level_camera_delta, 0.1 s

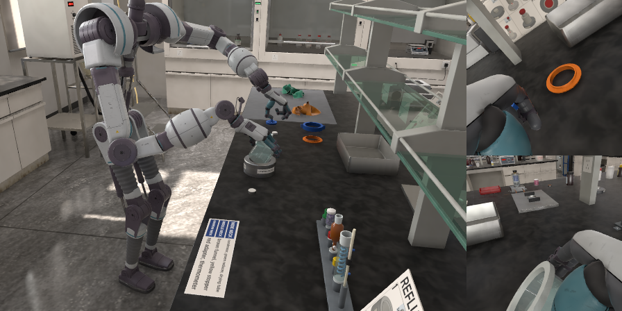R 157 604 1541, 39 83 41, 73 0 -69, 119, tips 21 -13 152, 30 130 153, 5 130 155. L 262 624 2027, 0 100 1, -100 0 5, 26, tips 24 -26 133, 25 -90 135, 8 -54 93. Base. Camera 1512, 1 39 92, 100 -3 0

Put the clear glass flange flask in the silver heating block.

R501504502500500500500t500500501i500500501m500500500 L500500500500500500501t501500500i500500501m500501500 B500500500
